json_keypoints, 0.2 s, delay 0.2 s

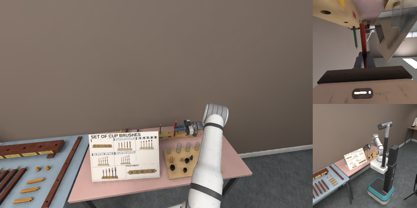R 610 -151 157, 20 97 -15, -98 20 0, 12. Base. Camera 10 131 819, 81 -18 -56, -22 -98 0
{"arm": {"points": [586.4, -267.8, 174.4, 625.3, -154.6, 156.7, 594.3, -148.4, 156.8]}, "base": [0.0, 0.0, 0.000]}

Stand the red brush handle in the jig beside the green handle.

{"arm": {"points": [641.4, -244.2, 171.7, 674.9, -129.8, 154.1, 655.3, -125.8, 154.2]}, "base": [-0.2, 0.0, 0.000]}
